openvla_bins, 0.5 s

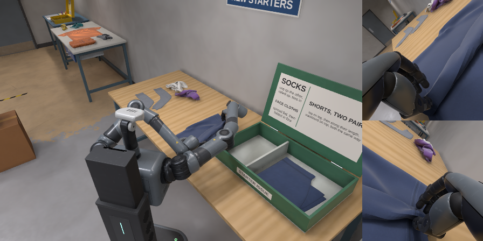R 315 2 1813, -4 67 74, -38 -70 61, 16, tips 17 31 123, 25 63 125, 6 63 124, -14 63 121. L 27 184 1562, -1 70 72, 39 66 -64, 16, tips 17 -31 123, 25 -63 124, 6 -64 124, -14 -63 121. Base. Camera 1076, -6 -83 -56

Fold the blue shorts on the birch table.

128 128 128 128 128 128 151 127 118 128 129 139 128 128 140 128 127 141 128 128 128 128 128 128 128 150 128 138 128 129 117 128 128 116 128 127 115 128 128 128 128
